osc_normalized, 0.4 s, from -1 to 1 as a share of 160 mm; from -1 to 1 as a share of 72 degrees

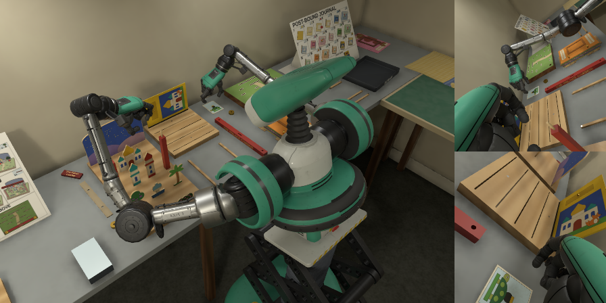R 697 -149 50, 11 0 -99, 3 100 0, 39, tips 15 10 115, 15 84 116, 6 44 75, -10 40 66, -21 39 60. L 480 287 266, 6 -26 -96, -23 94 -27, 17, tips 17 -24 107, 17 -69 108, 6 -43 74, -10 -41 66, -21 -39 60. Base. Camera -374 664 992, 56 -47 -68, -65 -76 0

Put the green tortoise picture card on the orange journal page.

[0.028, -0.029, -0.182, 0.000, 0.001, 0.007, 0.18, 0.000, 0.000, 0.000, 0.000, 0.000, 0.000, 0.000, 0.000, 0.000, 0.000, 0.000, 0.000, 0.000, 0.000, 0.000, 0.000, 0.000, 0.000, 0.000, 0.000, 0.000, 0.64, 0.000, 0.000, 0.000, 0.000, 0.000, 0.000, 0.000, 0.000, 0.000, 0.000, 0.000, 0.000, 0.000, 0.000, 0.000, 0.000, 0.000, 0.000]
